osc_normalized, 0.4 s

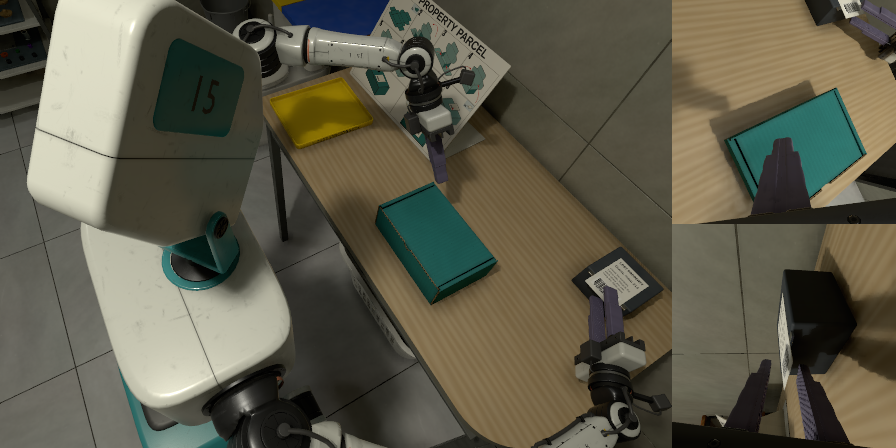R 757 -308 81, 75 65 -14, -18 0 -98, 32. L 585 63 170, 12 -49 -86, -30 -85 44, 0. Base. Camera 73 -311 891, 30 44 -85, 87 -49 5

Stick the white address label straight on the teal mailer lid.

[0.000, 0.000, 0.000, 0.000, 0.000, 0.000, 1.00, 0.000, 0.000, 0.000, 0.000, 0.000, 0.000, 1.00, 0.000, 0.000, 0.000]
